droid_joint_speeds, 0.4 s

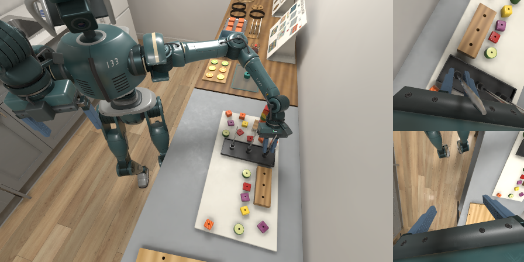R joints 140 7 -108 72 -41 98 -121, 417 -3 1292, 0 0 -100, 0 100 0, 110. L joints 78 97 -95 81 -72 51 -34, 392 619 940, 42 -8 -91, -20 -98 0, 22. Torso joints 437. Base. Camera 742 250 1659, -57 9 -81, 18 98 -1

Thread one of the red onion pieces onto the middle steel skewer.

[0.00, 0.01, 0.00, 0.01, 0.00, 0.00, 0.00, 0.00, 0.03, 0.07, 0.07, 0.06, -0.04, 0.09, 0.03, 0.80, 0.000, 0.000, 0.000, 0.000]
